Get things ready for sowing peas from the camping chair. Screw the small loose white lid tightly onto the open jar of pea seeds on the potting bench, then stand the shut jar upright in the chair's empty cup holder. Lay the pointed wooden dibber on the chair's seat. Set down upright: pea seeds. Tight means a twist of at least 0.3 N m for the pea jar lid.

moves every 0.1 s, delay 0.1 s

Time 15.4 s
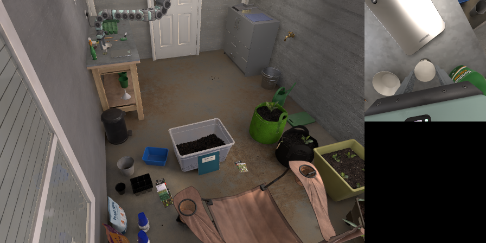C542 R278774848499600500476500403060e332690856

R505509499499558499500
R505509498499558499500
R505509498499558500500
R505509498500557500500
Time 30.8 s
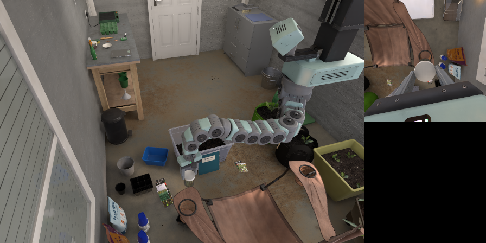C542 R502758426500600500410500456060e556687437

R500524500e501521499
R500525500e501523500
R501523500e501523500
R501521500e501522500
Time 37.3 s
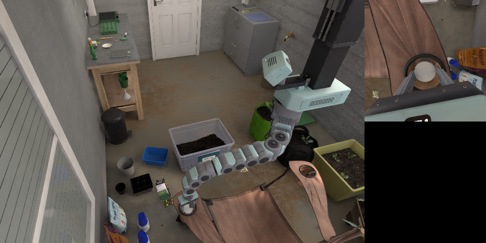C542 R502848427500600500411500455060e549748438

R500507500
R500505500500500500510
R500502500500500500503
hold
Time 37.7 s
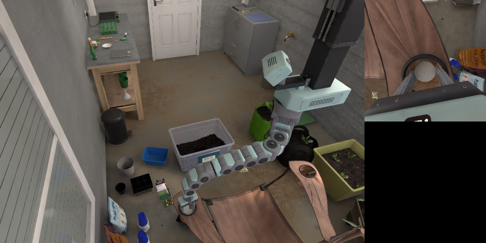C542 R502852427500600500410500456060e549751439

R500500500
hold
hold
hold
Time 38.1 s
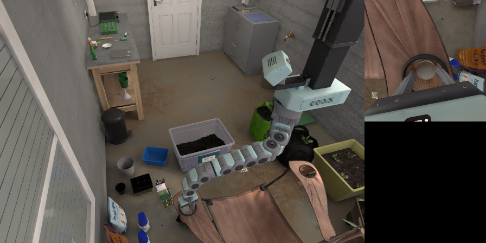C542 R502852427500600500410500456063e549751439

hold
R499500500500500500497
hold
R500499500
R501496500
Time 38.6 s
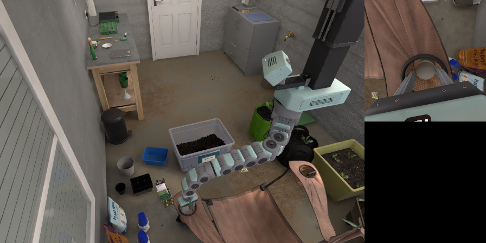C542 R501852427500600500410500456060e549751439

R501490500
R500484500
R499478499
R500473500
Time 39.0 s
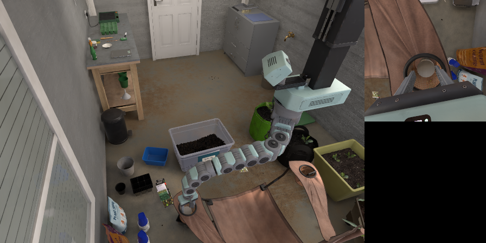C542 R502847427500600500410500456060e549748438

R500467500500500499493
R499461501
R491455503498505501490
R481453507495512502500
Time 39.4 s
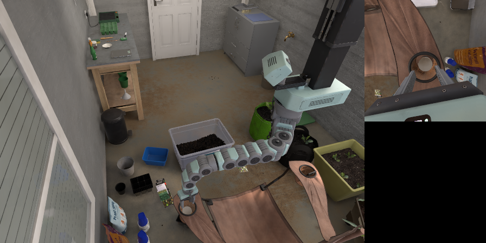C542 R501832427499600499410499456060e551739438

R469454513491518503500
R460454518488522504500
R459454521486524504500
R462456523486524503500
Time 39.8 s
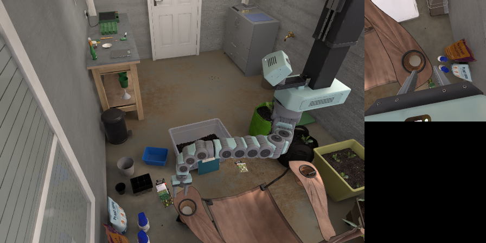C542 R488812432492599486402489483050e548727446

R463455524486524503500
R464454525485523503500
R467454527485523503500
R469453529484522502500
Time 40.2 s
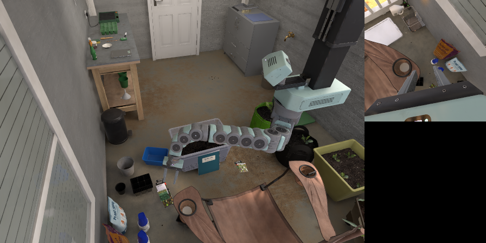C542 R472793443480593470403485519050e542716461

R470453530484522502500
R471451532484521502500
R475454531484520501500
R479458529485518501500
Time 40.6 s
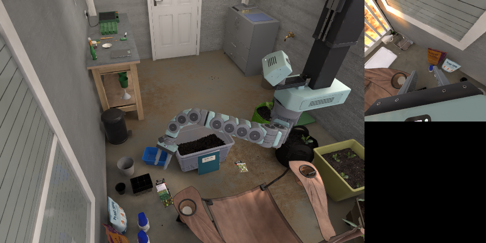C542 R460773455466584458415491551050e540708476

R483465524488514501500
R489477516492509501500
R494488508495505500500
R498496503
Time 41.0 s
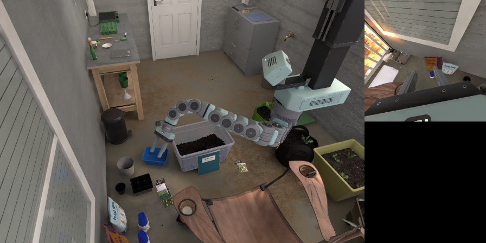C542 R454760464457577453425499567050e539705485

hold
Re497539505
Re497538506
Re495550511
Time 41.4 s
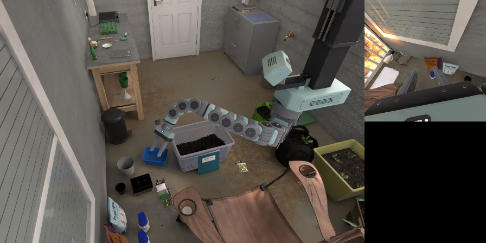C542 R454759465457577452426501568050e539705486

hold
hold
hold
hold
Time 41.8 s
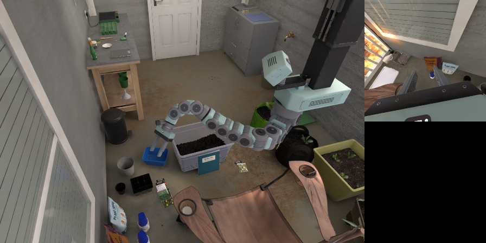C542 R454760465457577453426500567050e538718489

hold
hold
B500499500
B501495499
B503490498
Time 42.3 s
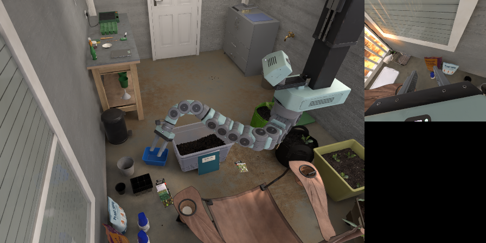C542 R454760465457577452426500567050e537718489

B505485498
B506480497
B507475496
B509470496
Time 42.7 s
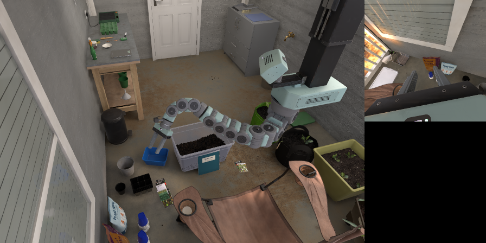C542 R450760471457577453427500568050e534718495

B511465495
B512461494
B512457493
B513453493
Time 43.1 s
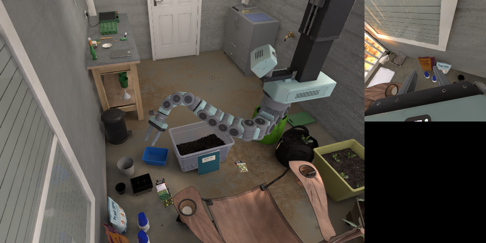C542 R441760488456577453428500569050e525718511

B515449493
B516445492
B517442491
B518440491
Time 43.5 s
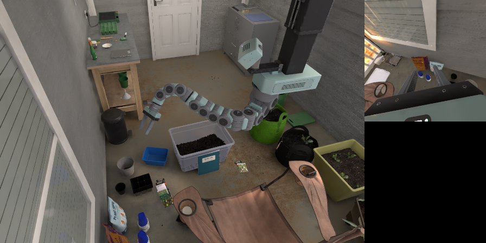C542 R429760513455577454429500571050e514718534

B518437491
B519435490
B519433490
B520432490
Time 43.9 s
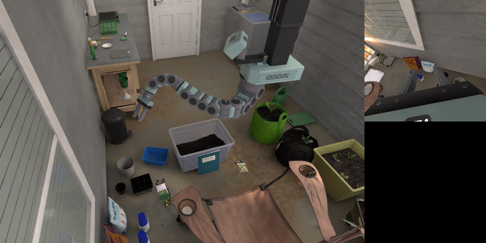C542 R414760544454577456431500573050e499718562

B520430490
B520430489
B520429489
B521429489
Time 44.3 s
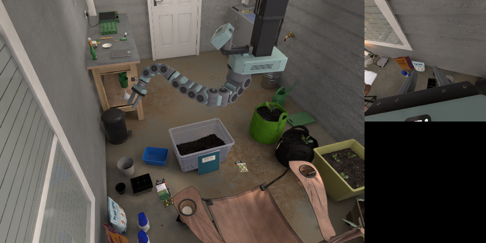C542 R399760580452577457434500575050e485718595

B521430490
B520431490
B519432490
B519434490
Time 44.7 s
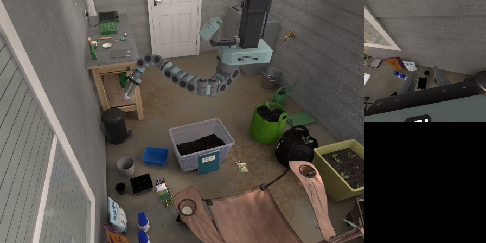C542 R385760615451577459436500577050e471718628

B519435490
B518437490
B518440491
B517444492
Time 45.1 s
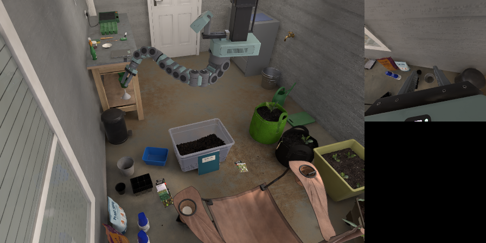C542 R372760650450577460438500579050e459718660

B516447492
B514450492
B513453493
B512458494
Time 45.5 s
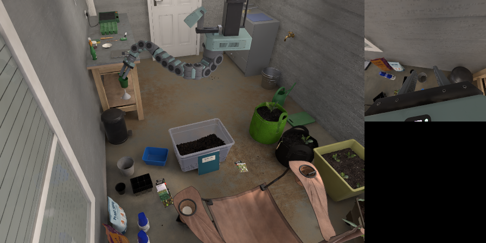C542 R363760678449577462440500580050e450718686

B511462494
B510467495
B509471496
B507476497
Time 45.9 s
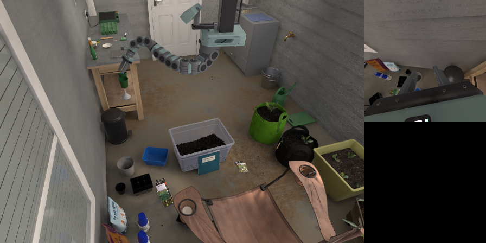C542 R357760699448577463442500581050e444718705

B506481497
B504486498
B503492499
B501496499
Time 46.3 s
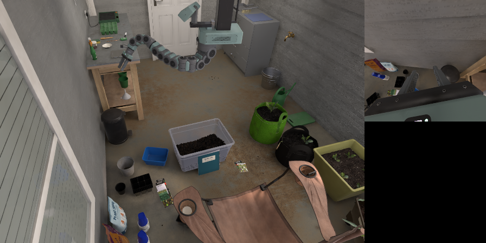C542 R354760709448577463443500582050e441718714

B501497499
B503494499
B506490498
B509484498
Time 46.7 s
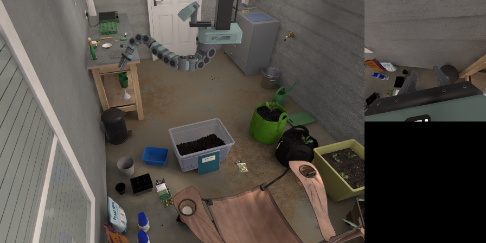C542 R353760711448577463443500582050e440718717

B511479497
B514475496
B516471495
B518467495
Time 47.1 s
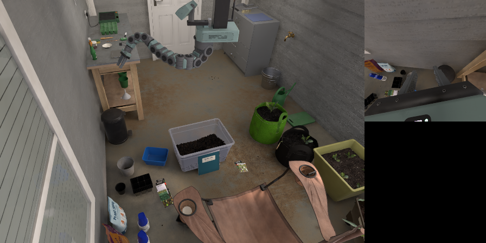C542 R348760722447577464444500583050e435718726

B520463494
B523459493
B525455493
B526452493
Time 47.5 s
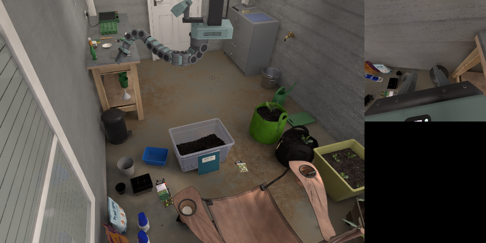C542 R339760741446577465445500584050e426718744

B527450492
B529447491
B530444491
B532441491
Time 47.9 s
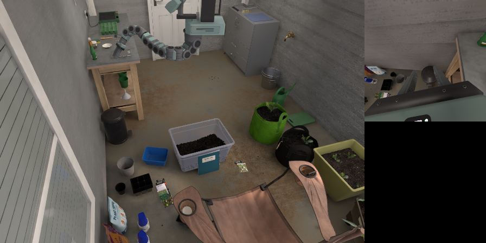C542 R327760768446577466447500585050e414718769

B533440490
B534438490
B534437490
B534436490
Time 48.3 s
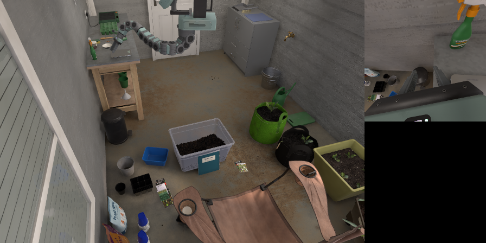C542 R313760801445577468450500586050e400718799

B535436490
B535435490
B535435489
B535436489
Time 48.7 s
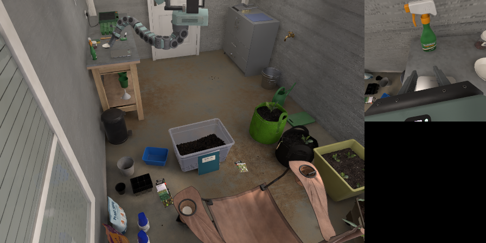C542 R299760837444577469452500588050e387718832

B534437490
B533438490
B533440490
B532442491
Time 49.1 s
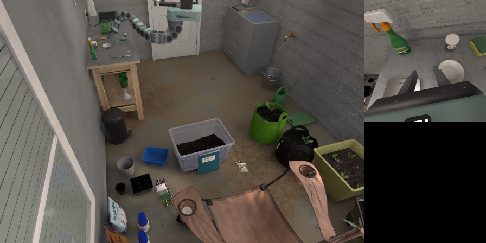C542 R288760873443577471455500589050e374718865

B531443491
B529446491
B528449492
B526452493
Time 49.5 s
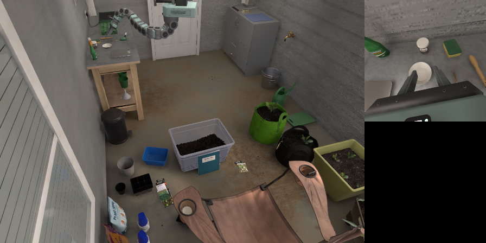C542 R278760905442577473458500591050e364718895

B525455493
B523458493
B521462494
B518466495
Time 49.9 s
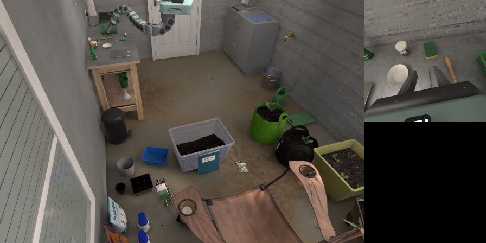C542 R270760931441577474460500592050e356718919

B516471495
B514475496
B511479496
B509484497
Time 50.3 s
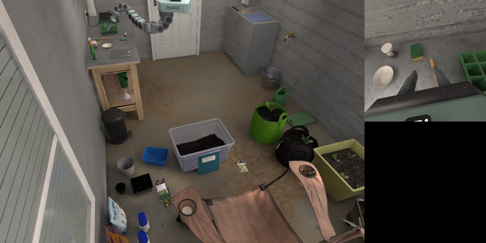C542 R266760948441577475461500592050e352718935

B506489498
B504493499
hold
hold
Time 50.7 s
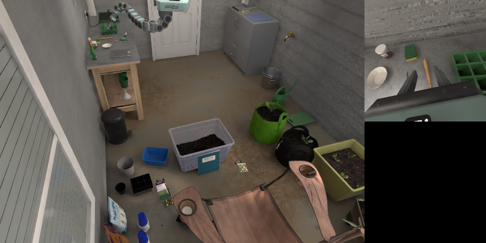C542 R264760956441577475462500592050e350718942

hold
hold
hold
hold
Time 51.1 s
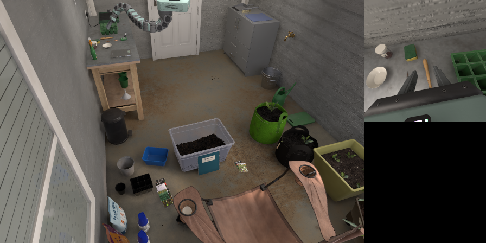C542 R264760956441577475462500592050e350718942

R500501500
R497505499
R494511497
R488521495
R482530493
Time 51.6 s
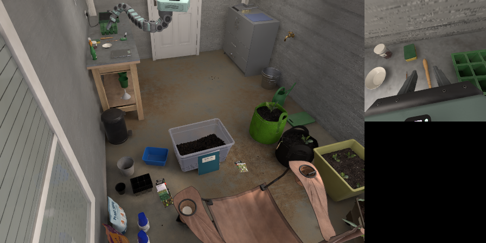C542 R263762955441577475462500592050e349718942

R478536492500499501500
R478537491
R481535493e489518498
R484528494e491518498
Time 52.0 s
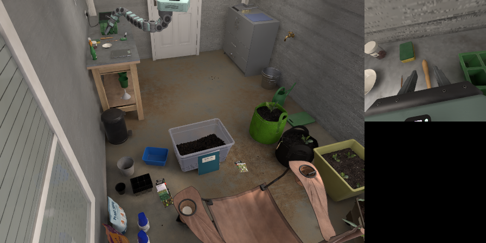C542 R254776951442577474460501592050e344724941

R488523496e493514498
R491519496
R493513498
R496507499
